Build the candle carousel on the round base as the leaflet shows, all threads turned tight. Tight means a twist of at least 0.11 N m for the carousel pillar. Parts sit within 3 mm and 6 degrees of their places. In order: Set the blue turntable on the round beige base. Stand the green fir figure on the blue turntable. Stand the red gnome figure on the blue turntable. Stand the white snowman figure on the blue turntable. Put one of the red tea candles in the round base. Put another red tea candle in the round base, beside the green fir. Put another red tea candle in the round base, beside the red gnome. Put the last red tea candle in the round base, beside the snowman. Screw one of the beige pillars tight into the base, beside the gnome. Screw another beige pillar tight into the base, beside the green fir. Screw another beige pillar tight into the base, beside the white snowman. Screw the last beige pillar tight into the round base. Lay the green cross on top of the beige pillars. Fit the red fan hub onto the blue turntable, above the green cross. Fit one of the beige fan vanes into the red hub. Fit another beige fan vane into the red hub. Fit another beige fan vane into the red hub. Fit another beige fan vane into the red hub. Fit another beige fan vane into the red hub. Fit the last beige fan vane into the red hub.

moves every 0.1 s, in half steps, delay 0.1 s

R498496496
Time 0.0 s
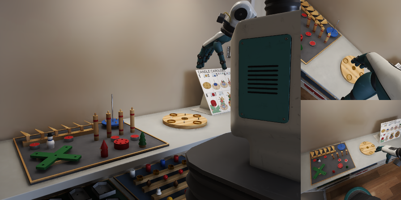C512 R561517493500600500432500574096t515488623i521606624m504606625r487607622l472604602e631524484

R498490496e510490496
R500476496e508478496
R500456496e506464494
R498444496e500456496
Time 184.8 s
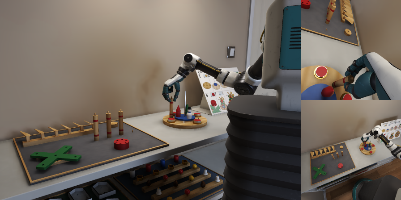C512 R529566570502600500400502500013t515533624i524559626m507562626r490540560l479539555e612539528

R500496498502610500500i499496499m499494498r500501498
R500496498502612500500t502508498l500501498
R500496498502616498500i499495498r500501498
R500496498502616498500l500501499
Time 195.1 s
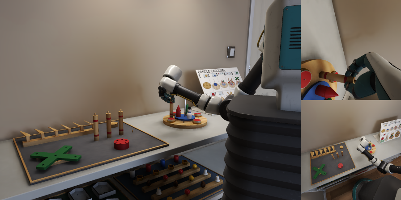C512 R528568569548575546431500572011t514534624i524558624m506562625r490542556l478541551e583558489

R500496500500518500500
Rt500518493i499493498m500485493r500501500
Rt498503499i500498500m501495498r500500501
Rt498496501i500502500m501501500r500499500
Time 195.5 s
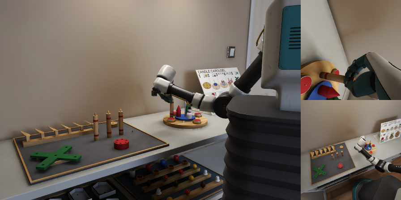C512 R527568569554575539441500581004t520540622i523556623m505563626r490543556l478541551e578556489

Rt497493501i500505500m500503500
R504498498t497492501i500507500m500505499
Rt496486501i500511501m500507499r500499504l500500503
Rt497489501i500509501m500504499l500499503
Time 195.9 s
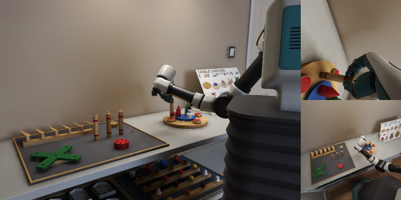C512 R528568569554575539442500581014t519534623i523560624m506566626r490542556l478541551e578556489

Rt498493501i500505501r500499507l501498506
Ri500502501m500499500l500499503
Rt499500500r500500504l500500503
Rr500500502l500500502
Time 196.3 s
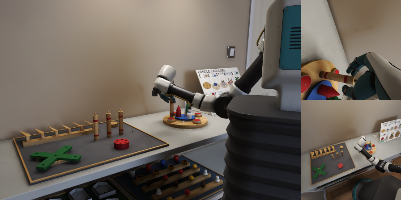C512 R528568570554575539441500581030t516524624i523568625m506570625r490540562l479540556e578556489

Rr500500502
hold
Rl501500501
R502484498
R502458498
R496442492498498500500t500499500i500501500m500501500
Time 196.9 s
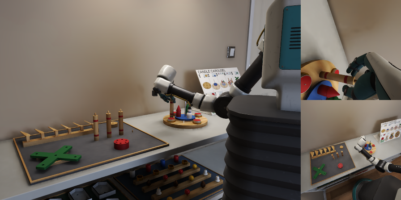C512 R528568569554575539441500581030t515524624i523569625m506569625r490540566l479540559e578556489

R487444483496492500500
R472460469490484502500l500499501
R458478458486474503500
R447490449482468505500
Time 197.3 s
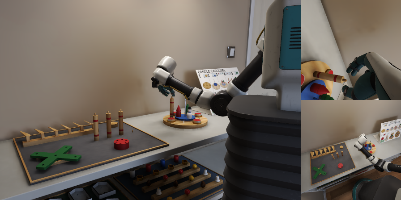C512 R525558567551576540437502578031t515524624i523570625m506570625r490540566l479539559e574554489

R445494445480466505500
R447496445478466507500
R449496446480466507500
R449498450480466505500
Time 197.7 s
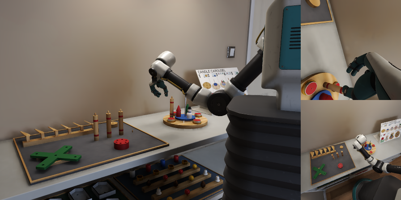C512 R514558557540583539421509561032t515524624i523570625m506570625r490540566l479539560e570552484

R447496451480466505500
R447496451480466505500
R449498448478466507500
R449498448478466507500
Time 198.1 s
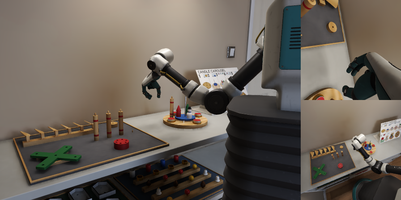C512 R504558548529588536410513542032t515524624i523570625m506570625r490540566l479539560e566550482

R449496450480466507500
R450498452480464507500
R450498452480466507500
R449498450478466505500
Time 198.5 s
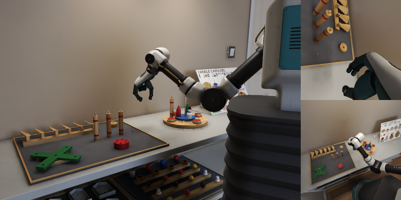C512 R492558537517594528402513514032t515524624i523570625m506570625r490540566l479539560e562548482

R449498450478466505500
R447496451480464507500
R447498451480466507500
R445498449480466507500
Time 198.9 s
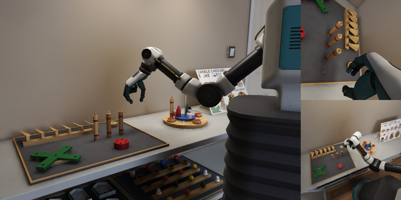C512 R483559529509598519401511492032t515524624i523570625m506570625r490540566l479539560e558543483

R445500449478466507500
R448502453480470505500
R458506460484474505500
R471506471490482504500
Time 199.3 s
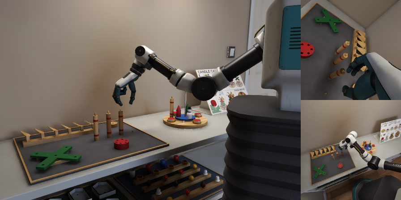C512 R472560519502600506405504468032t515523624i523570625m506570625r490540566l479539560e553537486

R487502485
hold
hold
hold
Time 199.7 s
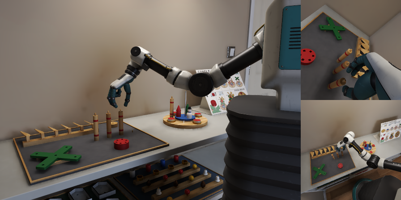C512 R466561514500600500409500458032t515523624i523570625m506570625r490540566l479539560e551534486

hold
hold
R502516498
R502536496
R504546496
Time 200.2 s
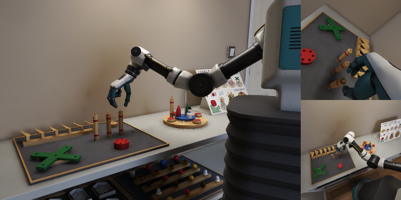C512 R466562514500600500409500458032t515523624i523570625m506570625r490540566l479539560e552535486

R502540496m500499500
R502526498t500504499i500498499m500497499l500501499
R500512498t500502500i500498500m500498500l500501500
R500502498t500503500m500499500
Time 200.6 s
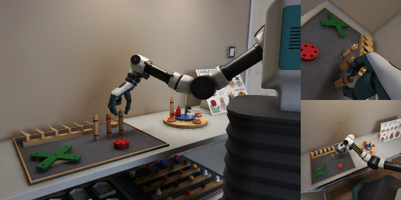C512 R467570514500600500409500458030t515524624i523569625m506569625r490540566l479539560e553537485

Rt500506499i500497500m500497499r500500498l500500498
Rt500501500i500499500m500499500r499500500l500499500
Rt500504499i500498499m500497499r500500499l500500499
Rt500501501i500496500m500496501r500500501l500500501
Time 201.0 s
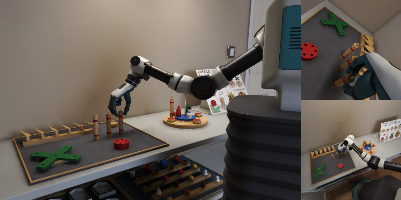C512 R466571514500600500409500458022t515529623i523567625m506567625r490540565l478539558e553537485

hold
Rt500501501m500496501r500500501
Rt500503500i500496500m500495500
Rt500504500i500496500m500494499
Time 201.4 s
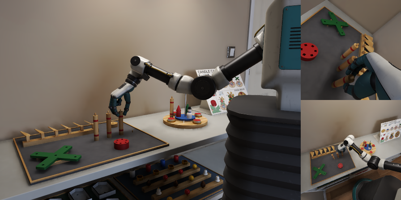C512 R466571514500600500409500458017t515530624i523563625m506562626r490540566l478539559e553537485

Rt500499500i500496500m500494499
Rt500502499i500500499m500499499
Rt500508498i500499499m500498499r500500499l501500499
Rt501513496i499498499m500497498r500500497l501500497
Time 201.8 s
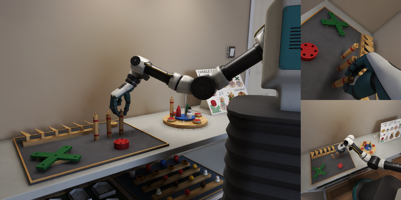C512 R466571514500600500409500458015t515529625i524560625m506558626r490540566l478539559e553537485

Rt500509498i499498500
Rt500507498i499497499r500500497l501500497
Rr500500497l501500498
Rl500500498
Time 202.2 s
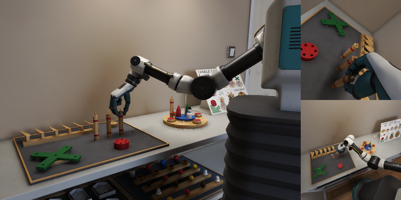C512 R466571514500600500409500458013t515532624i523561625m507560625r490540563l479539556e553537485

Rr500500497l500500498
hold
Rt500508498r500501497l500501498
Rl500501498
R504496498i500496499m499495498
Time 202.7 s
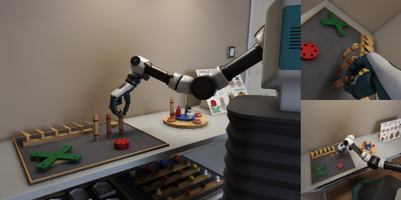C512 R466571514500600500409500458013t515532624i523561625m507560625r490540558l479540553e553537485

Rr500501499l500501499
Rt501509498l500501499
Rm500495498r499501499
Rr499501499l500501499
hold
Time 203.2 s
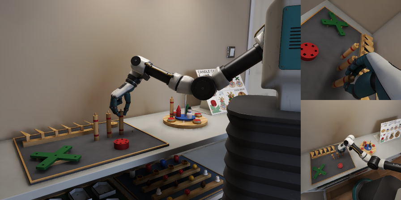C512 R467571514500600500409500458012t515532624i524561625m506559625r490542557l478541551e554537485

R502482498t500510497r500501499
R502460498
R512434507i499495499
R529416523500496500500t501510497m500494498
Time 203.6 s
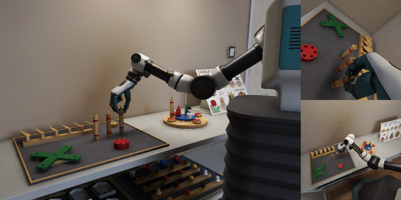C512 R467567514500600500409500458012t515533624i524561625m506559625r490543556l478542551e553537486

R546404540500494500500
R556402547500494500500
R561402551500494498500
R563402551500494498500
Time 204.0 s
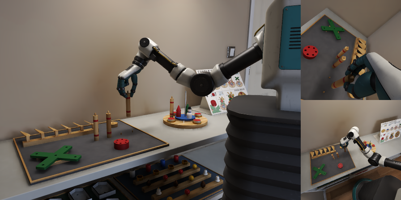C512 R476549522499600501411500455012t516533624i524560625m506559626r490543556l478542551e554535493

R558410545500494498500
R550424538500494500500
R533448526
R517472511
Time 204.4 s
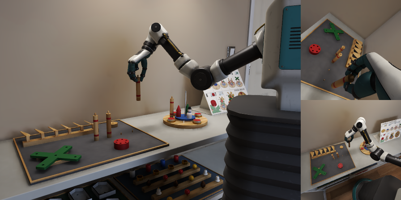C512 R486533531499600501412500452012t516533624i524560625m506559626r490543556l478542551e557530504

R504490500498498498500
hold
hold
B500500499
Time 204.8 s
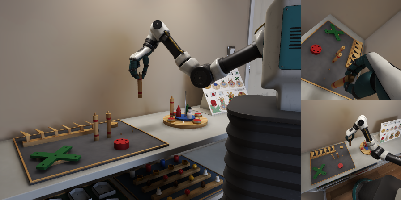C512 R487531532500600500413500451012t516533624i524560625m506559626r490543556l478542551e557528507

B502499491
B506497475
B510496458
R500498502 B513494445
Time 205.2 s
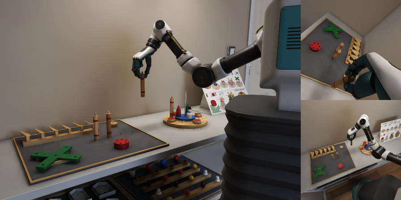C512 R492531538500600500411500455012t516533624i524560625m506559626r490543556l478542551e560528509

B515493436
B516493433
B516494435
B514494443
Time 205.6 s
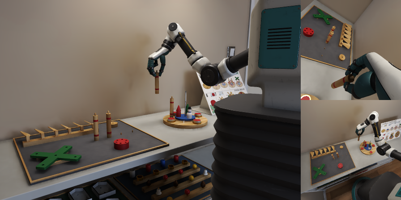C512 R511531563500600500404500473012t516533624i524560625m506559626r490543556l478542551e572528520

B510495456
B506497472
hold
hold
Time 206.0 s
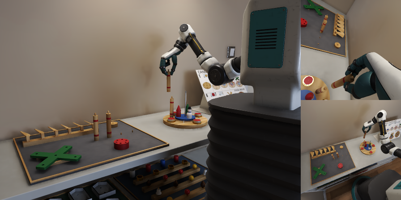C512 R525531575500600500401500484012t516533624i524560625m506559626r490543556l478542551e582528527

hold
hold
hold
hold
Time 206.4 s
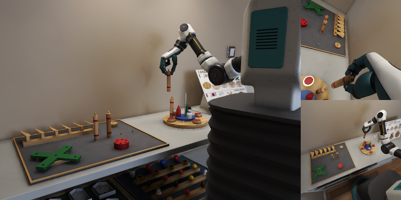C512 R525531574500600500401500484012t516533624i524560625m506559626r490543556l478542551e582528527

hold
hold
R524510505500498500500
R551528516500496500500
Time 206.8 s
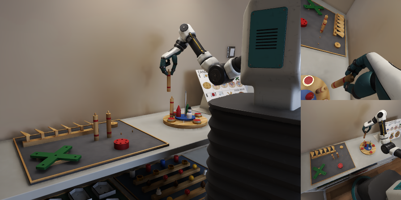C512 R525531575500600500401500484012t516533624i524560625m506559626r490543556l478542551e582528527

R577544528500494502500
R588550532498492502500
R586560530498494502500
R573570526498494502500
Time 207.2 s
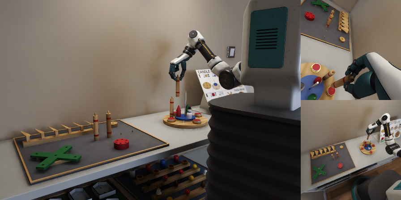C512 R540540581499600499402499479012t516533624i524560625m506559626r490543556l478542551e596533531

R555578517
R537580510500496500500
R518574505
R508564502
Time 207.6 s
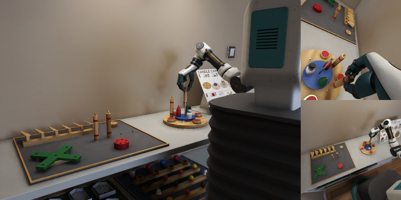C512 R550554584498600498403498477012t516533624i524560625m506559626r490543556l478542551e609538531

R502538498
hold
hold
hold
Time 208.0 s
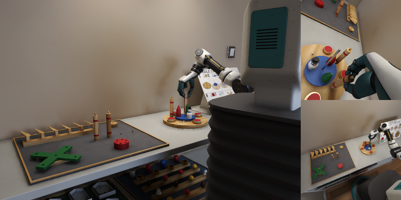C512 R551564585499600499403498476012t516533624i524560625m506559626r490543556l478542551e611541529

hold
R504498500
R508498502500500502500
R508498502
hold
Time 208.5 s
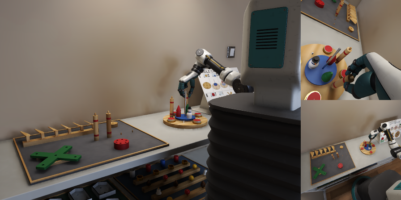C512 R551564585498600498403498476012t516533624i524560625m506559626r490543556l478542551e612540529

hold
hold
R500498496
R500500496500500498500
hold
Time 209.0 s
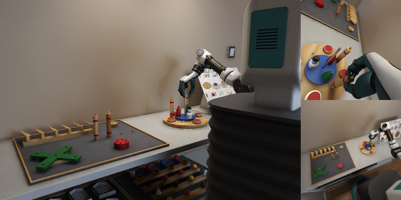C512 R552564585498600498403498476012t516533624i524560625m506559626r490543556l478542551e612540529

R498500498
R500500498
R500502498
R500502496
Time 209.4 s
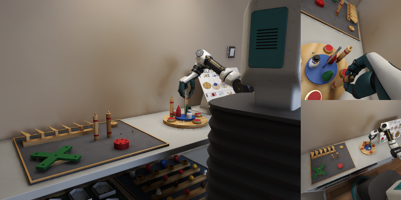C512 R552565585499600498403498476012t516533624i524560625m506559626r490543556l478542551e612540529

R500502496
R500500496
hold
hold
R500500498
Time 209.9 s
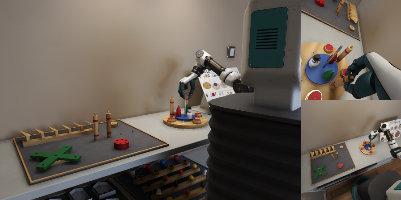C512 R552566585499600498403498477012t516533624i524560625m506559626r490543556l478542551e612541529

R500502498500508500500t501509498i499495498m500495498
R502502496498546500500
R502498496498590498500
R502498496498614498500t500508497m500496498
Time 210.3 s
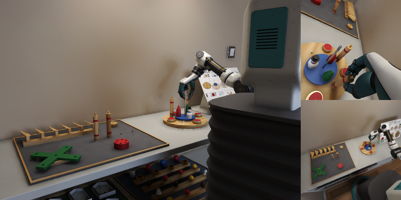C512 R552567585499600498401498488012t516532624i524560625m507559626r490543556l478542551e614543527

R500498496500622498500
R500498496500620498500
R500498496498618498500t501508498
R502498496498618496500
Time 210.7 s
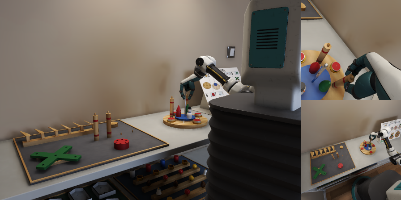C512 R552567585498600498421500562012t515532624i524560625m507559625r490543556l478542551e613554514

R502498496498618496500
R500498496498618494500
R500498496498620494500
R500498494498624494500
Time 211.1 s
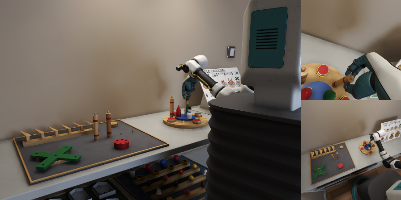C512 R552567585497600497489502599013t515532624i524560625m507559625r490543556l478542551e595556503

R500498494500618496500t501507498i499497499m499497499
R500496496500548496500t500503500i500499500m500499500
R500496496502458500500t500499500i500501500m500501500
R502498498502398502500t500497500i500502500m501503500
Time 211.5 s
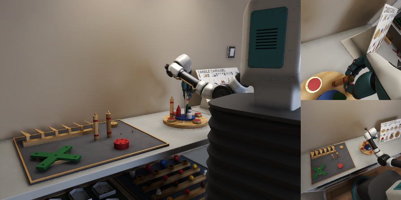C512 R552567585498600498554503584013t515532624i524560625m506559625r490543556l478542551e582549504

R502498496502380502500i500502500
R500494498502380502500m500501500
R498494498504380504500t500501500
R498494498504382504500t500501500
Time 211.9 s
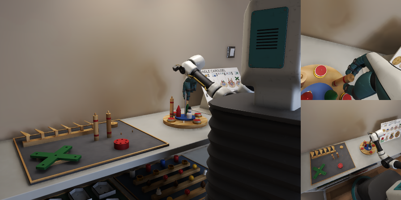C512 R552567585499600497484503599019t515529624i524563625m507562625r490543556l478542551e596556504

R498496498502382504500
R500494498500382504500i500499500
R500494498500380504500t500501500r500499502l500499502
R500494496500378504500t500505500i500496500r500498510l501497509
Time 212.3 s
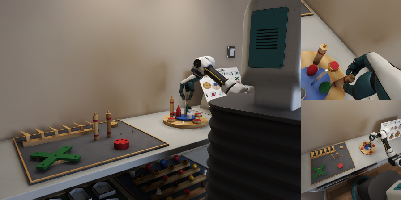C512 R552567585500600498417501556018t515530624i524563625m507562625r490543556l478542551e613553515

R500494498500378506500i499500500r500498510
R500492498500406506500t500504500i500501500
R500492498500450504500t500502499i499498499m500497499
Rt500507498i499495499m499495498r500500498l500500498
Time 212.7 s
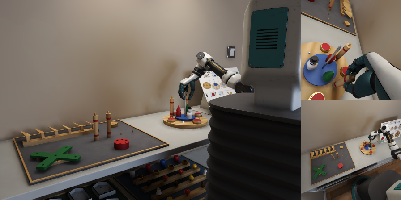C512 R552567585499600498402499483015t516532625i524563625m507562626r490540566l479539559e613542528

R500494496t500509497i499495499r500500497l501500497
Rr500500497
R500494498500512500500i500496499m500495498r500500497l501501497
R500494498500552498500r500500497
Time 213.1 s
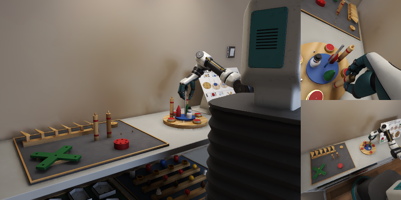C512 R552567585498600498403498476013t516533624i523561625m506561625r490540563l479539557e613541528

R500496496498592498500r500500497l500500498
R500496494498616498500t500507498m500497499r500500497l500500498
R500496496500620498500t500508498l500500498
R498496496500620498500m500496499r500501497l500501498
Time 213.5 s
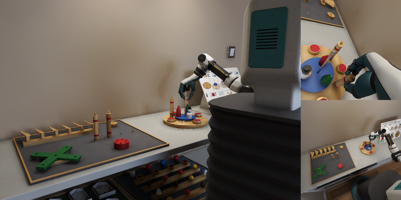C512 R552567585499600498404499528013t515533624i524561625m506561625r490540560l479540554e617549521

R498496496498618498500m500495498
R498496498498616496500l500501499
R500496498498618496500
R500496496498618494500t502508498r500501499l500501499
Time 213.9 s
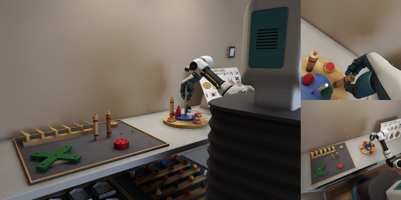C512 R552567585497600497454501589013t514533624i524561625m506561625r490541557l479541552e604557507

R498496496498620494500
R498496498498622494500
R498496498498612494500t502507498i499497499m500497499r499501500
R500496496500538496500t501503499i500499500m500499500r500501500
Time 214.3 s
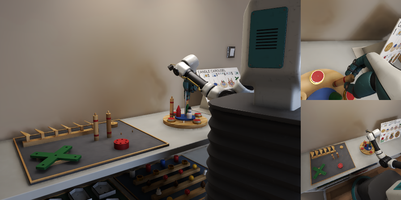C512 R552567585497600498534503594013t514533624i524560625m506560625r490542556l478542551e586552502

R500496496500450500500t500499500i500501500m500501500r500499500
R502496496502394502500t500497500i500503500m500503500r500499500
R502496496502380502500i500503500m500503500
R502496496502380502500
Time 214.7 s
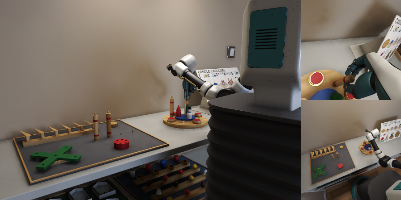C512 R552567585498600498522503597016t515531625i524562625m506562625r490541556l478542551e588553502

R500496498502380502500r500500501l500500501
R498498498502382502500r500498503l500499501
R500498498502384504500l500499501
R500496496500382504500r500500505l501497503
